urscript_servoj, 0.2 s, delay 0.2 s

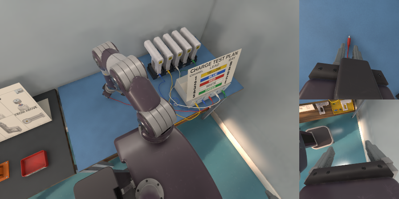R joints 15 -16 5 145 37 38 51, 302 -167 452, 32 29 -90, 95 -11 30, 94. L joints 101 61 34 77 38 -18 -13, -70 622 61, -26 33 -91, 80 60 -1, 26. Torso joints 856. Base. Head 63 63. Camera -32 58 932, 21 40 -89, 89 -45 0
servoj([0.2536, -0.2869, 0.0800, 2.5380, 0.6418, 0.6549, 0.8924]) # right
rq_move(0) # right
servoj([1.7704, 1.0650, 0.5961, 1.3397, 0.6558, -0.3108, -0.2306]) # left
rq_move(185) # left
set_torso([0.856])
set_base([0.000, 0.000, 0.0000])
set_head([1.1001, 1.0987])

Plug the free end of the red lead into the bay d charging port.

servoj([0.2564, -0.2863, 0.0806, 2.5375, 0.6429, 0.6555, 0.8890]) # right
servoj([1.7778, 1.2551, 0.4875, 1.2273, 0.7848, -0.2909, -0.3183]) # left
